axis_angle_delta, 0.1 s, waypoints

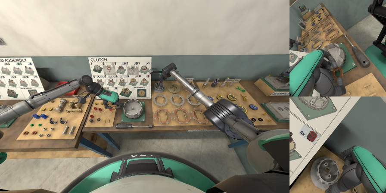R 634 -155 68, -1 -1 -100, 100 -3 -1, 66, tips 15 -8 124, 15 102 125, 6 43 74, -10 40 66, -21 39 60. L 403 167 82, -10 1 -99, 4 100 1, 16, tips 17 -25 107, 18 -67 107, 6 -44 64, -10 -41 58, -21 -41 52. Base. Head -3 51. Camera 80 -4 595, 62 -3 -78, -5 -100 0

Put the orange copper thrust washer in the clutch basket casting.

right position: 0.1 -0.1 0.1; gripper: 6.5; thumb: 0.0 0.0 0.0; index: 0.0 0.0 0.0; middle: 0.0 0.0 -0.2; ring: 0.0 0.0 0.0; little: 0.0 -0.1 -0.1
left position: 1.7 -5.1 0.0; rotation: -0.22 -0.98 0.00 3.0; gripper: 0.1; thumb: 0.0 -0.1 -0.2; index: 0.0 0.3 -0.1; middle: 0.0 0.0 0.0; ring: 0.0 0.1 0.0; little: 0.0 0.0 0.0
base: 0.0 0.0 0.0
head: -0.1 -0.1
